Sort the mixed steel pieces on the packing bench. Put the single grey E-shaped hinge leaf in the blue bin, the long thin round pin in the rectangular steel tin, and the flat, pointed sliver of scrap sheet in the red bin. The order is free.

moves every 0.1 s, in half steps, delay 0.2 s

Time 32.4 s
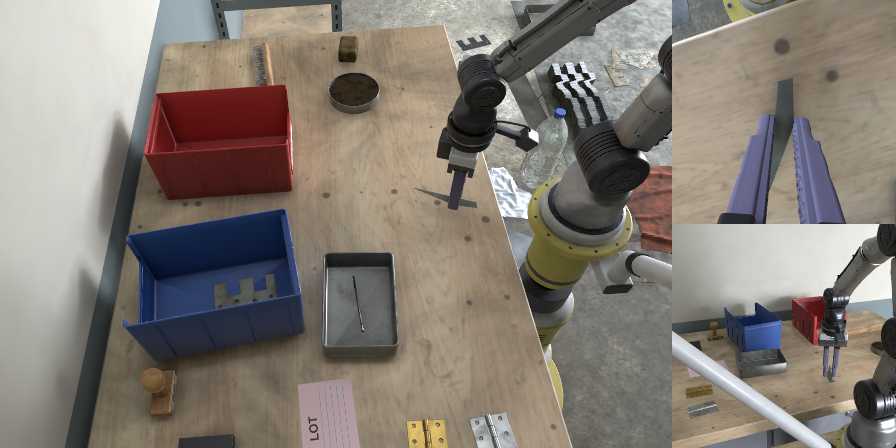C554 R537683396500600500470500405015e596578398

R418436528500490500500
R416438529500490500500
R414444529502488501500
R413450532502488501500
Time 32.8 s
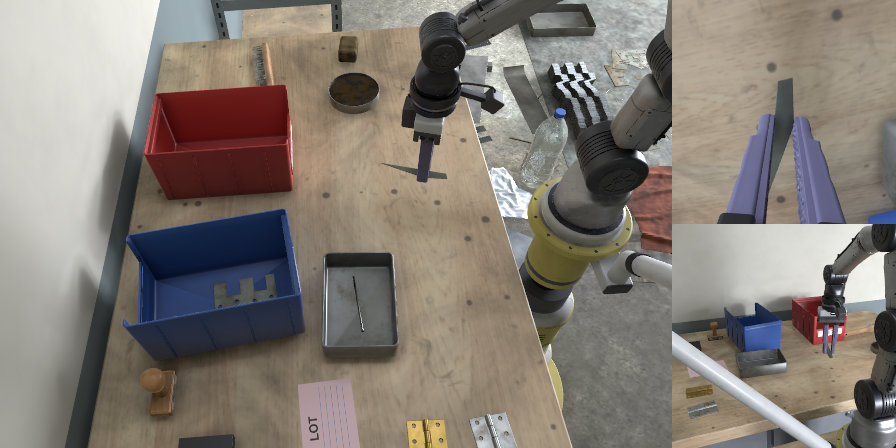C554 R520670401500600499478500402015e586577399

R409456533500488502500
R405462533501488504500
R403472532501488506500
R401480534501488506500
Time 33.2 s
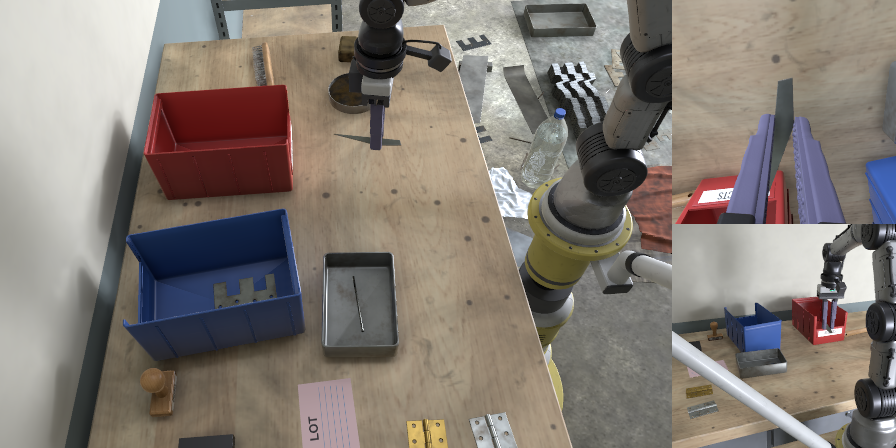C554 R500659408499600500488500401015e571580401

R399488535501488506500
R397494533501488506500
R397498535501488506500
R397500535502490508500
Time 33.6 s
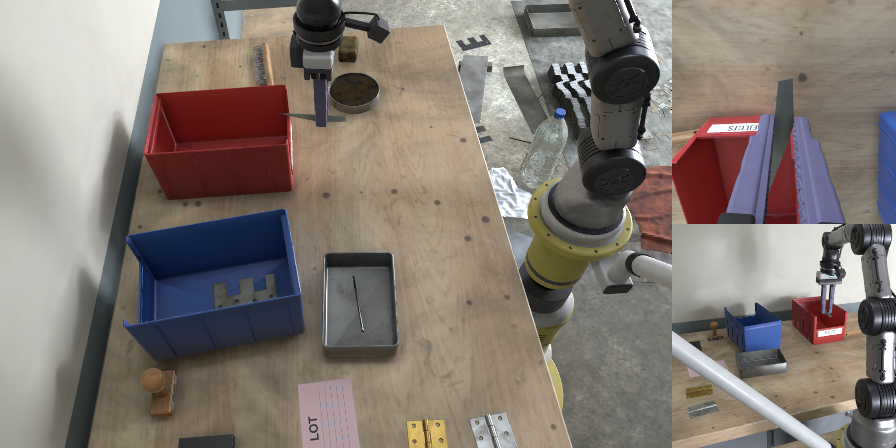C554 R478656416496600501497501400015e553587405

R399506533502490508500
R407516531503490505500
R430544525502492501500
R455574517500494498500
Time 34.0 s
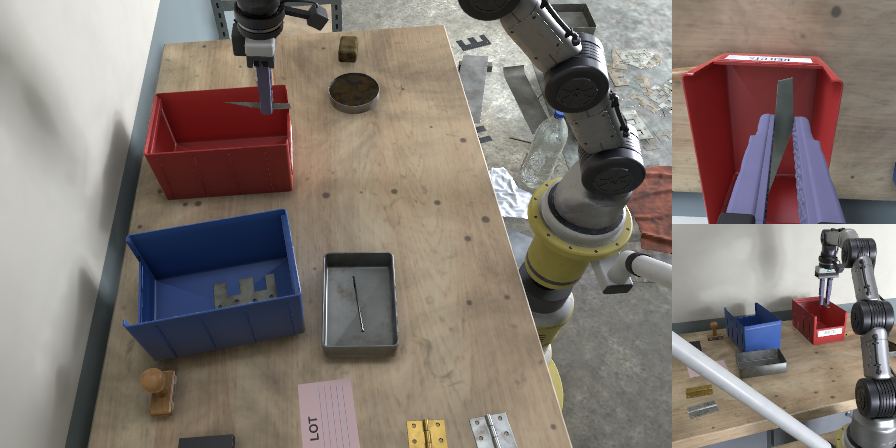C554 R459657422492600501504502400015e533602409

R477594508499498496500
R492602502499500494500
R500600498498500492500
R502592500498500492500
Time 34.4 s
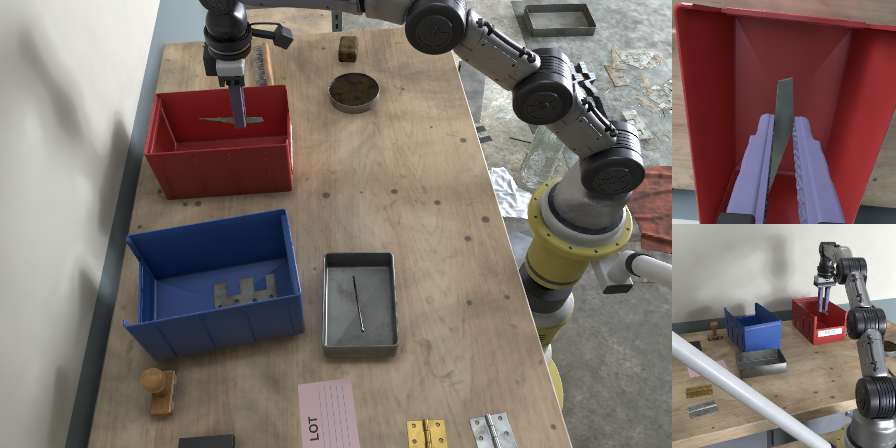C554 R450677425495600501507501400015e525613412

R502570500499500494500
R500548500
R500528500
R500514500500500498513
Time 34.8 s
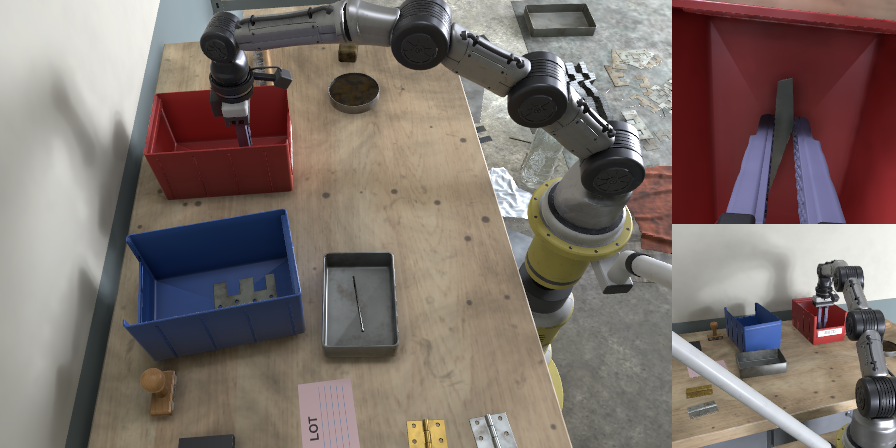C554 R450692425499600500508500400015e521619412

R500504500
hold
hold
hold
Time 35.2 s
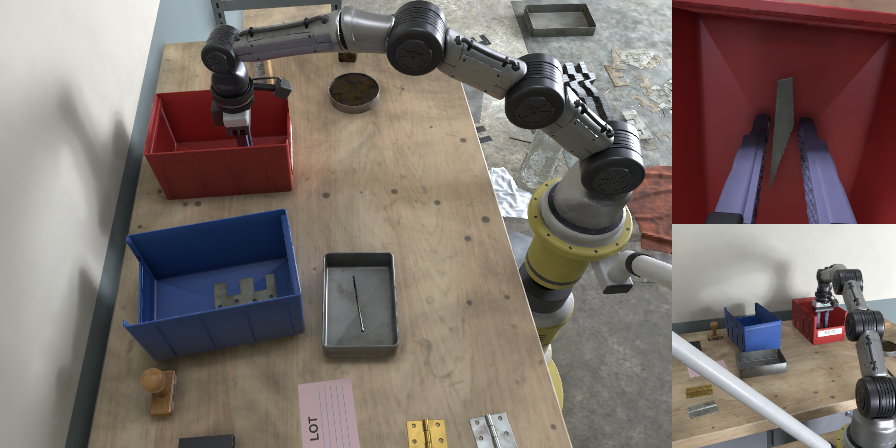C554 R450695425500600500508500400028e521620412

hold
R500474500501500504500
R500444500501500506500
R498416500502500508500
R500402500502500508540
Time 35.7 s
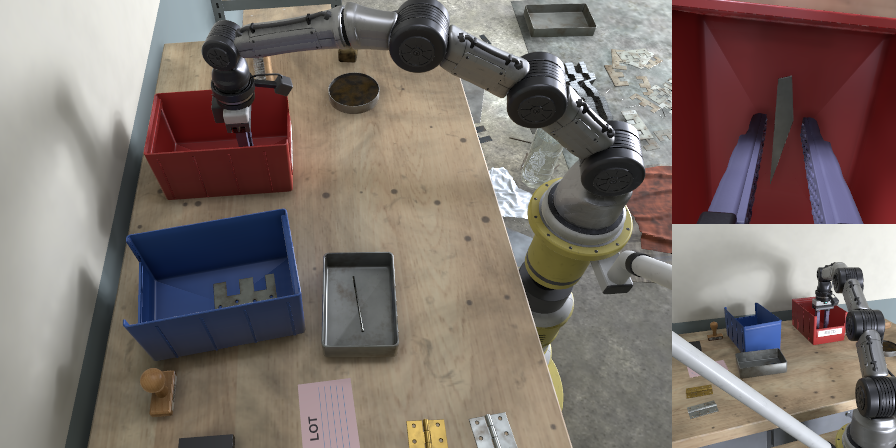C554 R450689425498600500508500400028e523616412

R498390500502500510540
R502394500502500508540
R517398496501500504530
R535406491500500500500
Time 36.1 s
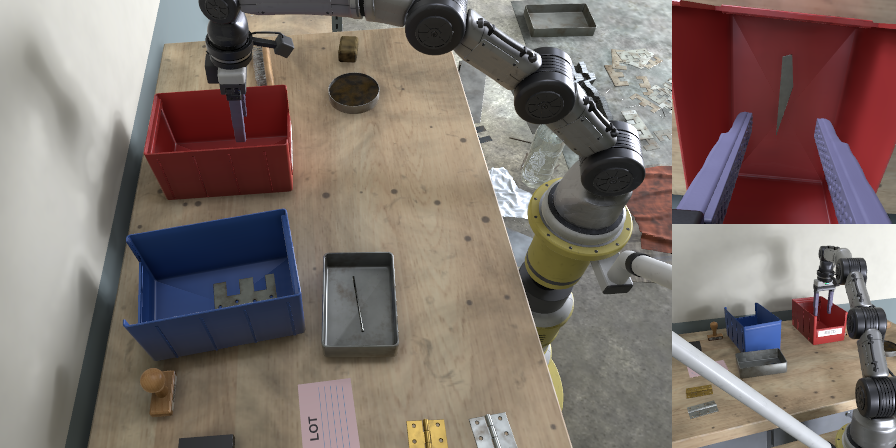C554 R450666425491600502507502400065e527609411

R557426488498500492500
R573450486497500486500
R565470488497500488500
R548484492498500490500
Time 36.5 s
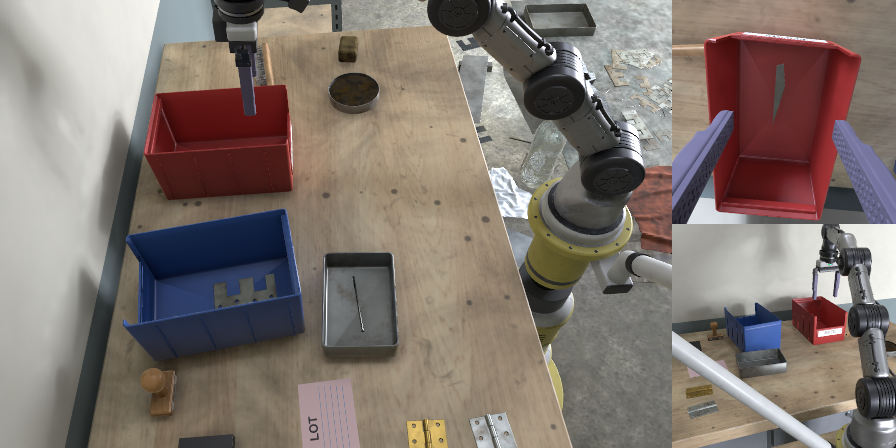C554 R464649423496600500508501400080e535600410

R524494496
hold
hold
hold
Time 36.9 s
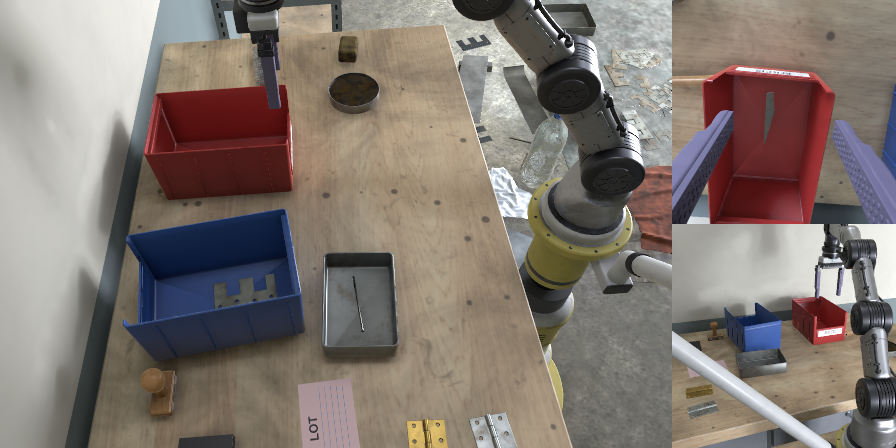C554 R468648422500600500508500400080e539596409

hold
hold
hold
hold
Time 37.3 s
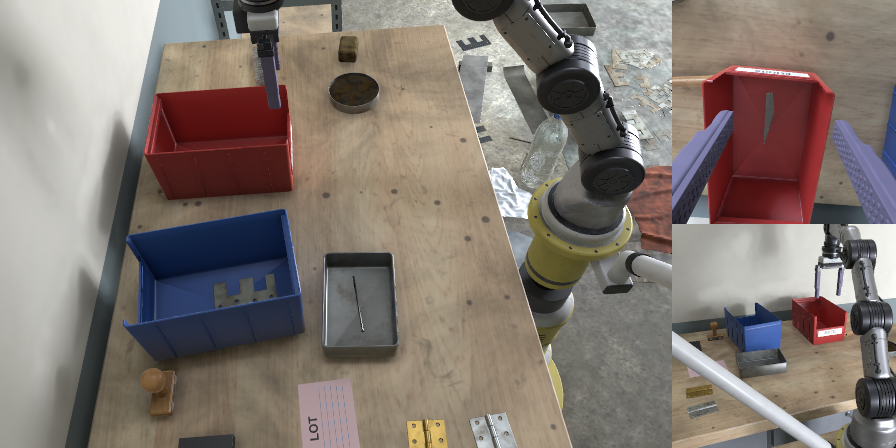C554 R468648422500600500508500400080e539597409

hold
hold
hold
hold
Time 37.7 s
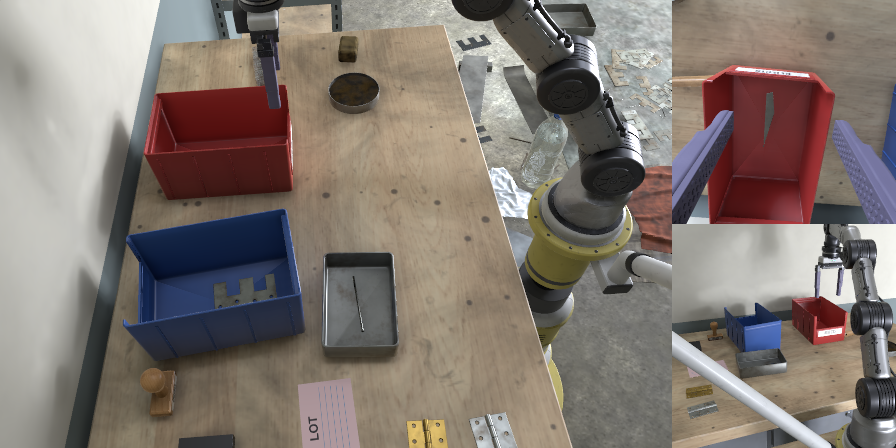C554 R468648422500600500508500400080e539597409

done
